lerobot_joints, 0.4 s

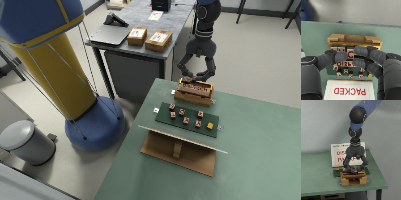R joints 97 -3 -111 72 -78 9 151, 825 156 100, 4 -12 -99, 97 24 1, 10, tips 0 -18 159, 15 15 160, -15 15 160. Torso joints 759. Base. Camera 988 -377 589, -40 51 -76, 82 57 -5
{"j1.pos": 96.8, "j2.pos": -2.8, "j3.pos": -110.6, "j4.pos": 72.2, "j5.pos": -78.2, "j6.pos": 8.6, "j7.pos": 150.7, "grip.pos": 7, "thumb_x.pos": 0.0, "thumb_y.pos": -17.9, "thumb_z.pos": 158.7, "index_x.pos": 15.2, "index_y.pos": 15.1, "index_z.pos": 160.3, "middle_x.pos": -15.2, "middle_y.pos": 15.1, "middle_z.pos": 160.3, "t1.pos": 759.0, "forward.pos": 0.0, "left.pos": 0.0, "turn_left.pos": 0.0}

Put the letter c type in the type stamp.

{"j1.pos": 100.2, "j2.pos": -3.7, "j3.pos": -116.1, "j4.pos": 73.5, "j5.pos": -73.3, "j6.pos": 13.5, "j7.pos": 152.4, "grip.pos": 0, "thumb_x.pos": 0.0, "thumb_y.pos": -10.9, "thumb_z.pos": 154.6, "index_x.pos": 15.2, "index_y.pos": 9.8, "index_z.pos": 157.6, "middle_x.pos": -15.2, "middle_y.pos": 9.8, "middle_z.pos": 157.7, "t1.pos": 757.1, "forward.pos": 0.0, "left.pos": -0.1, "turn_left.pos": 0.0}
